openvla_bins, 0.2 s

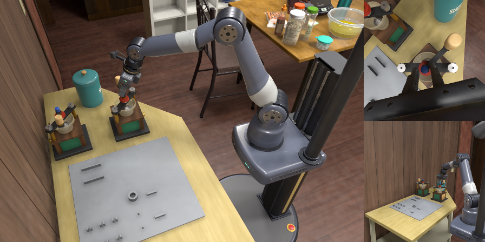R -244 -124 1197, -39 61 69, 16 -70 70, 27. Base. Camera 977, -1 -70 -71

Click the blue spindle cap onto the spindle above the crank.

128 128 128 128 128 128 63 128 128 128
